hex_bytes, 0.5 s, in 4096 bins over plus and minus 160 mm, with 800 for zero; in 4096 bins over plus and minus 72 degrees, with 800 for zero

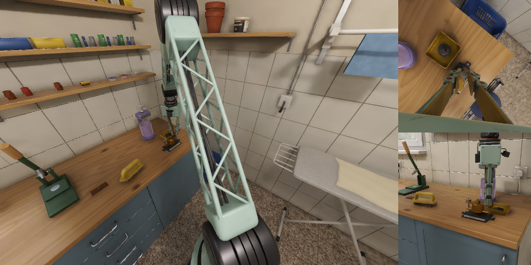R -192 614 862, 0 100 0, 98 0 -18, 23. Base. Camera 713, 0 58 81, 100 0 0

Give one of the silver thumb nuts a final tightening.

8007FA7F68027FABC8FF9800800800
